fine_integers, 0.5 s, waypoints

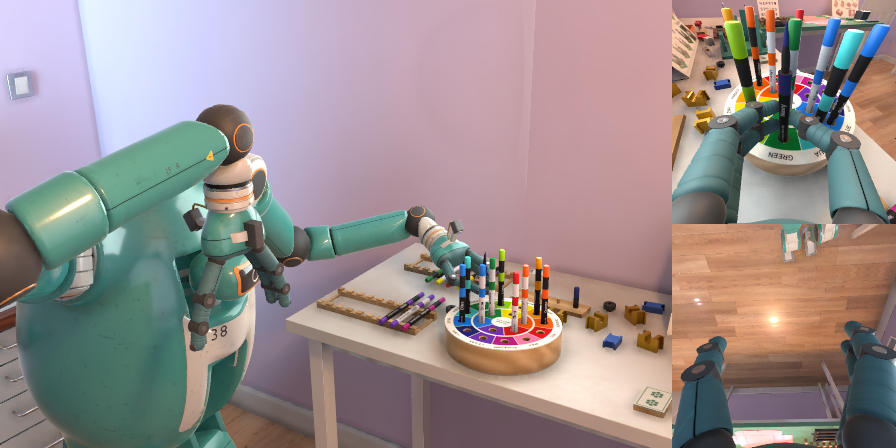R 302 -189 334, 0 0 -100, 18 98 -1, 126, tips 0 -75 146, 12 74 147, -12 74 147. L 414 507 100, 77 -54 -34, -57 -82 -1, 8, tips 0 13 145, 12 -12 146, -12 -12 146. Base. Camera 829 -924 764, -44 84 -33, 89 45 -5
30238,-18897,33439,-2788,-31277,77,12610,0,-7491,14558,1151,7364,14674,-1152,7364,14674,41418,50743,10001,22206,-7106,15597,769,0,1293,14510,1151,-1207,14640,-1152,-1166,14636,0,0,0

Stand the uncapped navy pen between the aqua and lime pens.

30238,-18904,33436,-2768,-31260,105,12610,0,-7487,14560,1152,7360,14675,-1151,7360,14675,41511,50635,7909,23249,-7442,14355,0,0,780,14246,1152,-735,14469,-1151,-737,14483,-6,0,-1
